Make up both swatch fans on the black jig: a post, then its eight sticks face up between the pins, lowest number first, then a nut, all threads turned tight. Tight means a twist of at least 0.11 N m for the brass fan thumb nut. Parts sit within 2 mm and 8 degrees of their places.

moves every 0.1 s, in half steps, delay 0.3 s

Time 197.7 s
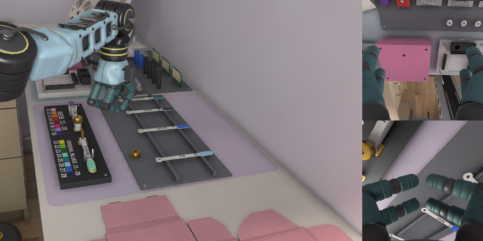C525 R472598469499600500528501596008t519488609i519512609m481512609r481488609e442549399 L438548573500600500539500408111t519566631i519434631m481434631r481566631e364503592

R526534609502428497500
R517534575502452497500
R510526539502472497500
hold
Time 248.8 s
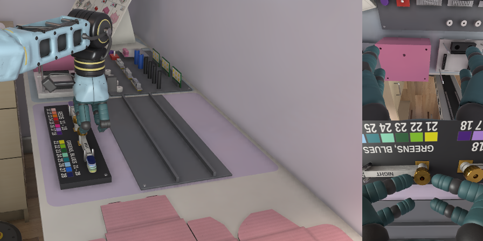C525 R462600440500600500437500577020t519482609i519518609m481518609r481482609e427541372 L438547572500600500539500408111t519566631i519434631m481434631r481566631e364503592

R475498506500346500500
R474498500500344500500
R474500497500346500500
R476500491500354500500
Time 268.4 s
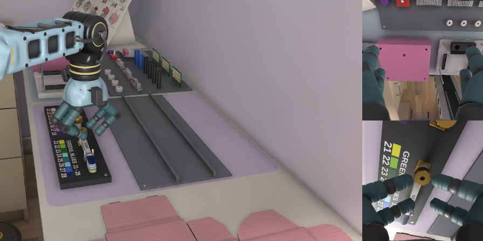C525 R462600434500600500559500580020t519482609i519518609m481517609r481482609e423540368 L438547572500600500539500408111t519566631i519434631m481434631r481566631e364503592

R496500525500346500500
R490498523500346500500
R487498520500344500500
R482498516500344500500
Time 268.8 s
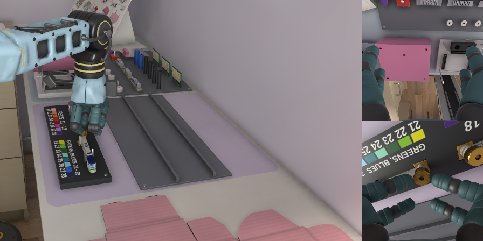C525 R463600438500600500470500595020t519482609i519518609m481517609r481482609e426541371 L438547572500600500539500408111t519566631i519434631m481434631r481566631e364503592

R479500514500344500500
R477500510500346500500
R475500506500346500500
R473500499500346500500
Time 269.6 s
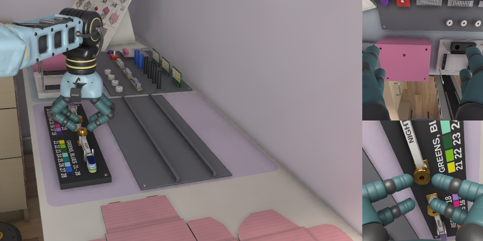C525 R457600441500600500405500470020t519482609i519518609m481517609r481482609e427539371 L438547573500600500539500408111t519566631i519434631m481434631r481566631e364503592

R489500491500422500500t500505500i500495500m500495500r500505500
R494500495500454500500t500505500i500495500m500495500r500505500
R495500496t500500499i500500499m500495500r500505500
Rt500499500i500501500m500495500r500505500
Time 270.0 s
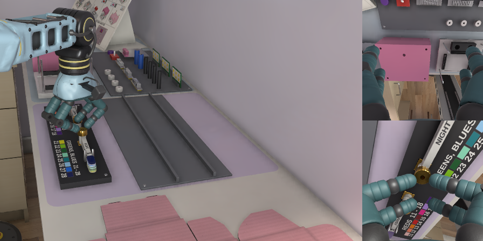C525 R455600440500600500441500420012t519486609i519514609m481513609r481486609e427536369 L438547572500600500539500408111t519566631i519434631m481434631r481566631e364503592

Rm500495500r500505500
Rm500495499r500505499
Rt500501499i500498499m500498498r500502498
Rt500503499i500495498m500497497r500503497
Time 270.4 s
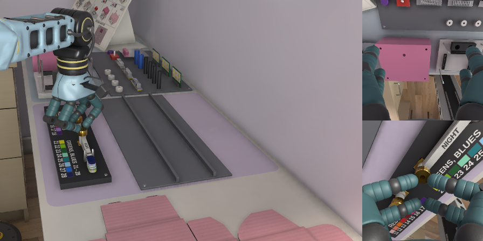C525 R454600439500600500449500414011t519487609i519514609m481507609r481492609e426535368 L438547572500600500539500408111t519566631i519434631m481434631r481566631e364503592

R499500502500502500500t500504498i500493496m500496496r500504496
R499500502500508500500t500503499i500496498m500497498r500503498
R500500503500520500500i500495497m500497497r500503497
R502500504500536500500t500504498m500496497r500504497
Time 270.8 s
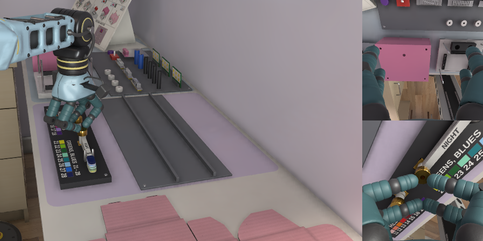C525 R454600439500600500448500414009t519488609i519513608m481506608r481494608e426535368 L438547572500600500539500408111t519566631i519434631m481434631r481566631e364503592

R505500507500558500500i500494497
R507500508500578500500
R511500509500598500500
R514500508500610500500
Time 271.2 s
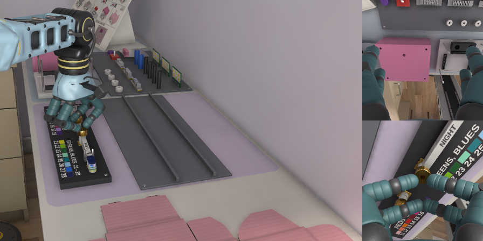C525 R455600440500600500436500424009t519488609i519513609m481506608r481494608e427536369 L438547572500600500539500408111t519566631i519434631m481434631r481566631e364503592

R515502507500616500500
R518502504500620500500
R517500501501620498500
R518500496501620498500
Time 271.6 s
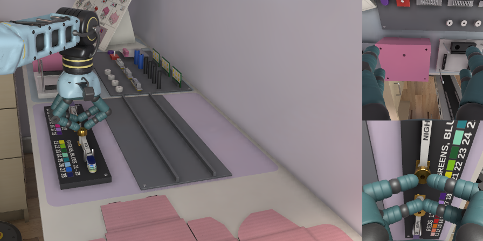C525 R457600441500600500405500469009t519488609i519512609m481506608r481494608e428539371 L438547573500600500539500408111t519566631i519434631m481434631r481566631e364503592

R518500494501620498500
R517502491500622500500
R514502488500622500500
R514502486500622500500
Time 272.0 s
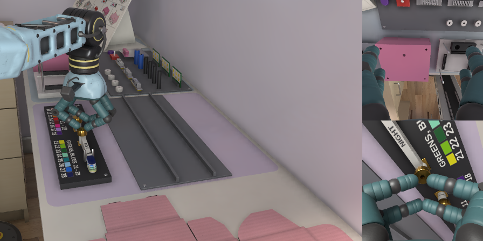C525 R460600441500600500406500533009t519488609i519512609m481506608r481494608e428541372 L438547573500600500539500408111t519566631i519434631m481434631r481566631e364503592

R511502483498620499500
R506500482500620497500
R505500481500620497500
R501500480501620498500e490490487
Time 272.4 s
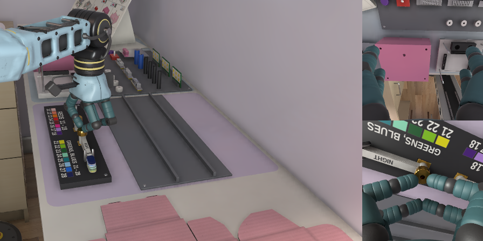C525 R463600439499600500445500584009t519488609i519512609m481506608r481494608e427542372 L438547572500600500539500408111t519566631i519434631m481434631r481566631e364503592

R499502479501620498500
R493502479500622500500
R491502480500622500500
R488502483500622500500
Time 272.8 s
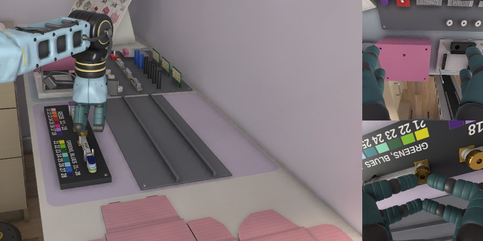C525 R463600436500600500515500599009t519488609i519512609m481506608r481494608e425541370 L438547572500600500539500408111t519566631i519434631m481434631r481566631e364503592

R485502483500620500500
R483500486498620499500
R481500488498620499500
R479500491498620499500
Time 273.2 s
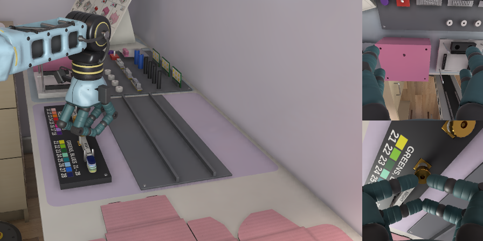C525 R462600434500600500567500575009t519488609i519512609m481506608r481494608e423540368 L438547572500600500539500408111t519566631i519434631m481434631r481566631e364503592

R478502495501620498500
R478502498501620498500
R479502501501620498500
R479502504500622500500
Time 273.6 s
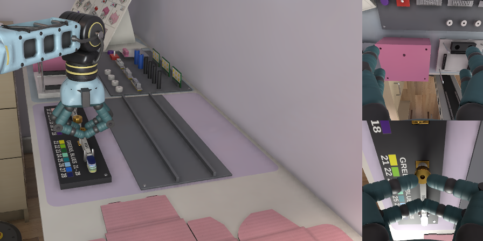C525 R459600432500600500598500519009t519488609i519512609m481506608r481494608e421539366 L438547572500600500539500408111t519566631i519434631m481434631r481566631e364503592

R478502508500622500500
R481502511500622500500
R483502512500620500500
R485502516500620500500
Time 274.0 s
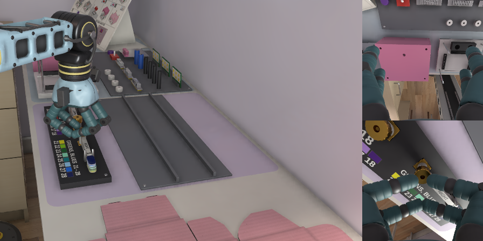C525 R456600433500600500585500448009t519488609i519512609m481506608r481494608e420540365 L437547572500600500539500408111t519566631i519434631m481434631r481566631e364503592

R489502517500620500500
R491502518500618500500
R494502518500612500500
R496502518500602500500
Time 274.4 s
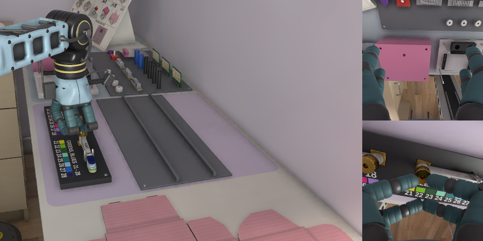C525 R454600435500600500544500410009t519488609i519512609m481506608r481494608e418544367 L437547572500600500539500408111t519566631i519434631m481434631r481566631e364503592

R497500513500582500500e499530520
R500500510500562500500
hold
R499502502500518500500
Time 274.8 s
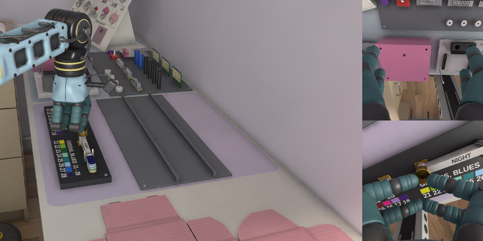C525 R454600437500600500489500401009t519488609i519512609m481506608r481494608e418550370 L438547573500600500539500408111t519566631i519434631m481434631r481566631e364503592

hold
hold
hold
R498500499500500500500
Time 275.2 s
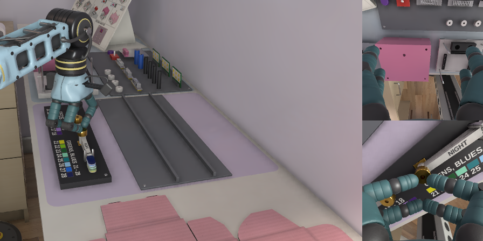C525 R454600438500600500473500404009t519488609i519512609m481506608r481494608e418552371 L438547573500600500539500408111t519566631i519434631m481434631r481566631e364503592

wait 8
Rt500503498i500496497m500498498r500502498
Rt500501500i500499500m500501500r500499500
Rt500498500i500502500m500503500r500497500
Rt500496500i500504500m500505500r500495500
Rt500493500i500508500m500511500r500490500
Ri500504500m500510501r500491501
Rt500498500r500493501
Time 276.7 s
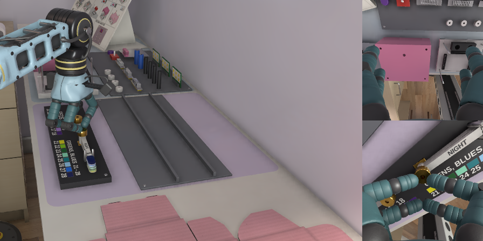C525 R454600438500600499473500404010t519487609i519513609m481508608r481492608e418552371 L438547573500600500539500408111t519566631i519434631m481434631r481566631e364503592

hold
R498500499500492500500
R498500496500476500500
R496500492500452500500
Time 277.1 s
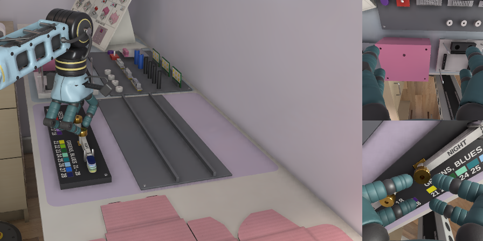C525 R454600438500600499473500404021t519481609i519518609m481517609r481483609e418552371 L438547572500600500539500408111t519566631i519434631m481434631r481566631e364503592

R498498486500420500500
R499498482502392501500
R503498477499368502500
R507500478499352502500
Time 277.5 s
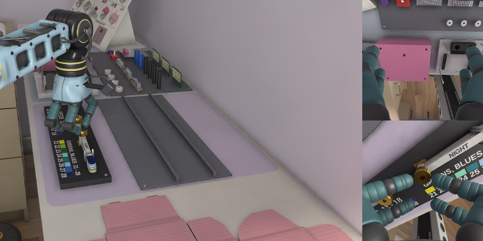C525 R454600437500600499488499401020t519482609i519518609m481518609r481482609e418549370 L438547572500600500539500408111t519566631i519434631m481434631r481566631e364503592

R512500479500344500500
R516498482502340501500
R521498486502338501500
R523498490499338502500
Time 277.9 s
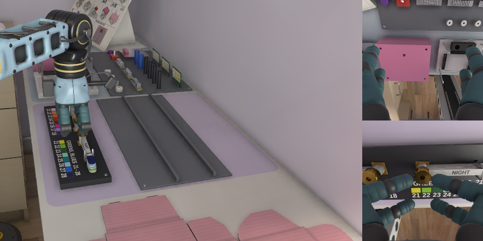C525 R455600434500600499555499416020t519482609i519518609m481518609r481482609e419543366 L438547572500600500539500408111t519566631i519434631m481434631r481566631e364503592

R524498496500338500500
R524498501500338500500
R522498507500338500500
R520500513500338500500
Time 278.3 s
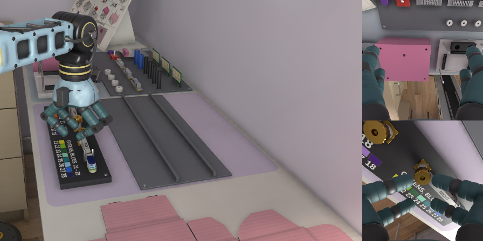C525 R458600432500600500599500488020t519482609i519518609m481518609r481482609e421539366 L438547572500600500539500408111t519566631i519434631m481434631r481566631e364503592

R515500517500338500500
R512498520500338500500
R508498522500338500500
R503498525500338500500
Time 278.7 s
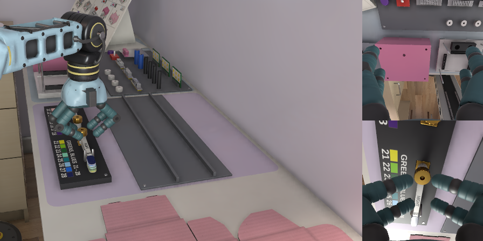C525 R462600433500600500573500568020t519482609i519518609m481518609r481482609e423540368 L438547572500600500539500408111t519566631i519434631m481434631r481566631e364503592

R497498526500338500500
R491498524500342500500
R488500521500350500500
R486500517500366500500t500505500i500495500m500495500r500505500
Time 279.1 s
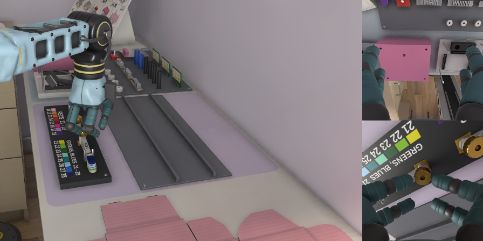C525 R463600437500600500494500600020t519482609i519518609m481518609r481482609e426541371 L438547572500600500539500408111t519566631i519434631m481434631r481566631e364503592

R487500513500392500500
R489498507500422500500t500505500i500495500
R492498504500454500500i500495500m500495500r500505500
Rt500499500i500501500m500495500r500505500
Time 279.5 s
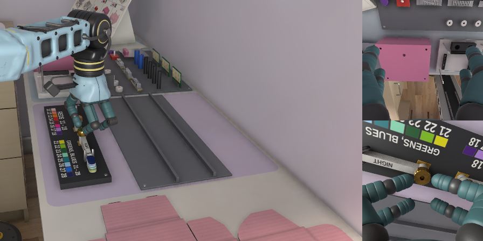C525 R462600440500600500425500566016t519484609i519516609m481516609r481484609e427541372 L438547572500600500539500408111t519566631i519434631m481434631r481566631e364503592

Ri500501500r500505500
Rm500495500r500505500
Rm500495500r500505500
Rm500495500r500505500
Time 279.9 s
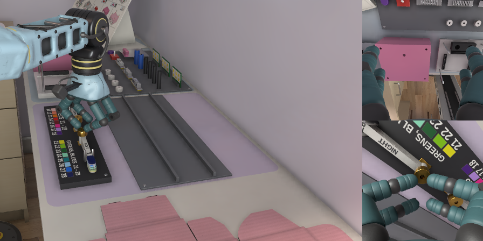C525 R461600441500600500410500544011t519486609i519513609m481511609r481489609e428541372 L437547573500600500539500408111t519566631i519434631m481434631r481566631e364503592

Rt500502499i500497499m500499499r500501499
Rt500504498i500494497m500496496r500504496
Rt500506497i500491495m500493494r500507494
R498500499t500506496i500491494m500492493r500508493
Rt500509494i500487491m500489491r500511491
Ri500487490m500489491r500511491
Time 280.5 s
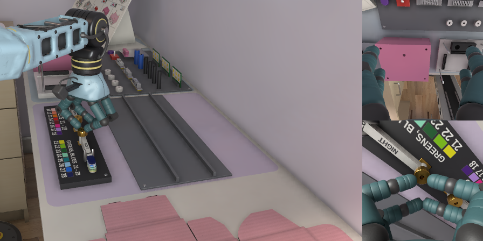C525 R461600441500600500410500544010t519487608i519512608m481506608r481494608e428541372 L438547572500600500539500408111t519566631i519434631m481434631r481566631e364503592

Ri500486490
hold
R498500499500502500500
R498502499500506500500
R500502497500512500500
R500500497501516498500
R501500496501524498500
R502500497501530498500
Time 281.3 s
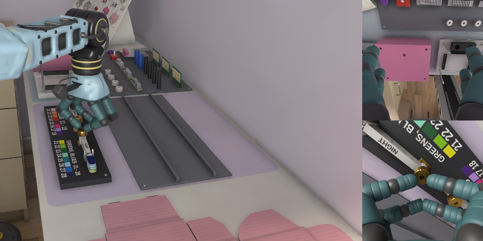C525 R461600441500600500411500546009t519487608i519512608m481505607r481495607e428541372 L438547573500600500539500408111t519566631i519434631m481434631r481566631e364503592

R504502495500540500500
R505502494500546500500
R503502492500550500500
R503502492500550500500
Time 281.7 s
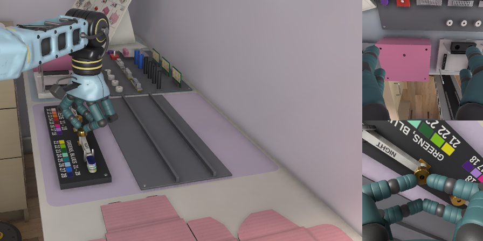C525 R461600441500600500419500558009t519487608i519512609m481505607r481495607e427541372 L438547573500600500539500408111t519566631i519434631m481434631r481566631e364503592

R503502492500552500500
R503502492500552500500
R503502490500552497500
R503500490500552497500
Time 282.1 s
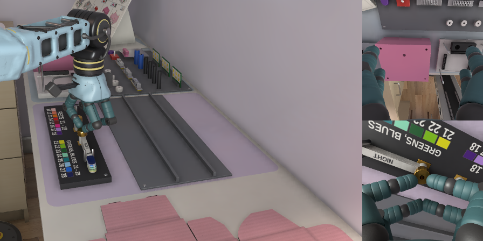C525 R462600440500600500435500576009t519487608i519512609m481505607r481495607e427542372 L438548573500600500539500408111t519566631i519434631m481434631r481566631e364503592

R502500491500552497500
R500502490500552500500
R500502490500552500500
R500502490500550500500
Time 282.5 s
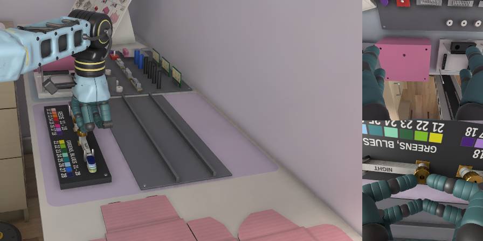C525 R463600439500600500458500591009t519487608i519512609m481505607r481495607e426542371 L437548573500600500539500408111t519566631i519434631m481434631r481566631e364503592

R499502489500550500500
R499502489501552498500
R497502490501552498500
R497502490500552500500
